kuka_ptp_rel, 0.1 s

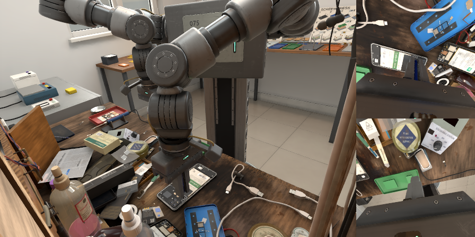R joints 112 18 -111 136 -66 5 50, 366 -140 92, 0 0 -100, -42 -91 0, 0. L joints 105 -5 -128 71 -56 26 57, 589 31 43, 0 -1 -100, 93 -37 0, 8. Torso joints 618. Base. Camera 915 199 425, -80 -38 -47, -37 92 -11

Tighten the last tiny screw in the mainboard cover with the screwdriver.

R: PTP_REL {A1 -0.05, A2 0.00, A3 -0.03, A4 -0.01, A5 0.00, A6 -0.07, A7 -0.01}
L: PTP_REL {A1 -0.26, A2 0.05, A3 0.42, A4 -0.31, A5 -0.56, A6 -0.10, A7 -11.76}
L: GRIP(0.2)
